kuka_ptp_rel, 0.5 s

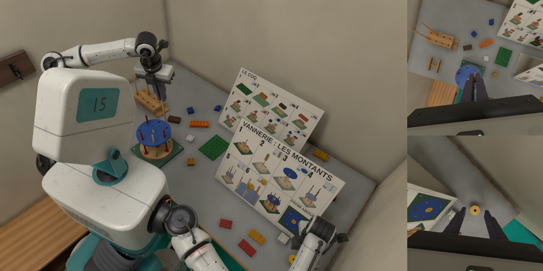R joints 92 121 -87 111 91 -95 61, 198 -590 827, 0 0 -100, -95 -32 0, 56. L joints 137 18 -101 81 -57 98 -109, 447 70 1095, 17 3 -98, 16 -99 0, 7. Torso joints 238. Base. Camera -184 -427 1812, 57 28 -77, 45 -89 0

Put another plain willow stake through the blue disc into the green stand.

L: PTP_REL {A1 -1.07, A2 1.42, A3 -2.35, A4 5.90, A5 -1.25, A6 -4.92, A7 2.38}
L: GRIP(0.0)
